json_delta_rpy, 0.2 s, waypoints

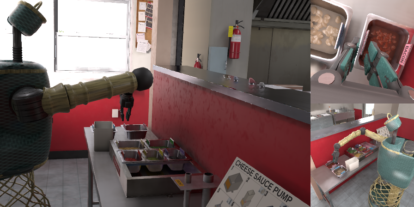R 737 300 145, 6 32 -95, 98 -21 0, 21. Camera -185 -1732 630, 48 86 -17, 87 -48 4

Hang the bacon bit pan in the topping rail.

{"arm": {"position": {"x": 9.9, "y": 16.5, "z": -11.3}, "rotation": {"roll": 0.5, "pitch": -0.4, "yaw": -0.4}}}
